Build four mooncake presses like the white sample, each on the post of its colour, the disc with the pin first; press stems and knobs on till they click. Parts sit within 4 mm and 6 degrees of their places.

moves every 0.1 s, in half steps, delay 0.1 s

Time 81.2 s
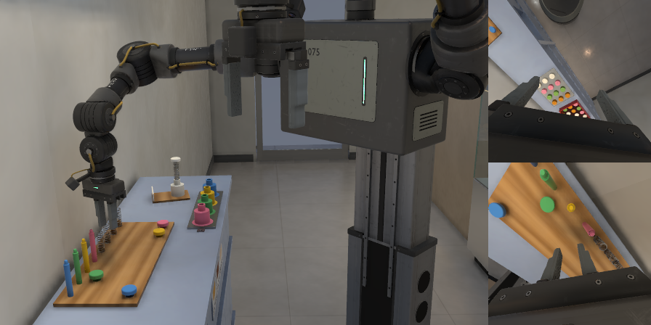C516 R400634572500600500414500551030e422532619 L501534425500600500566500425110e562462446

R448498395500472502500e499502375
R460498417501478504500e507504402
R479500454501488504500e507504445
R492500485
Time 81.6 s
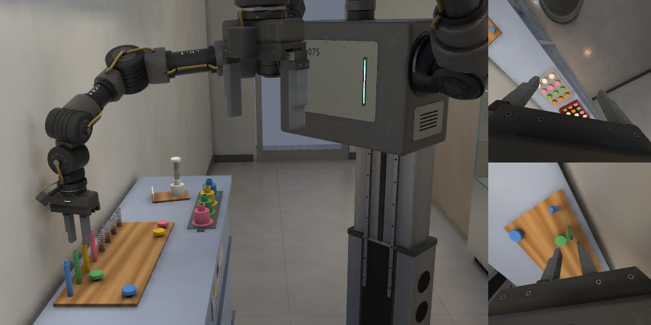C516 R389633550500600501405499532030e421533593 L501534425500600500566500425110e562462446

R499500502499500502500
hold
hold
R498514500
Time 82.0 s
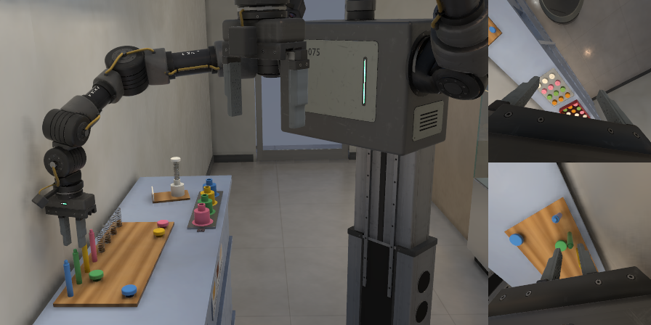C516 R388633548498600500404498530030e421533590 L501534425500600500566500425110e562462446

R498534500
R500560502
R499574502
R499560502
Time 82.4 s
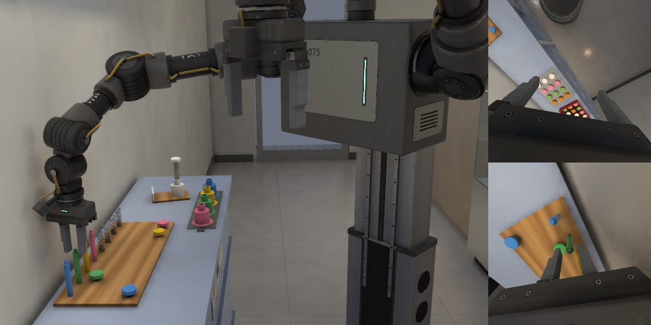C516 R388640548498600500405498530030e422537589 L501534425500600500566500425110e562462446

R498534500
R500512500
hold
hold
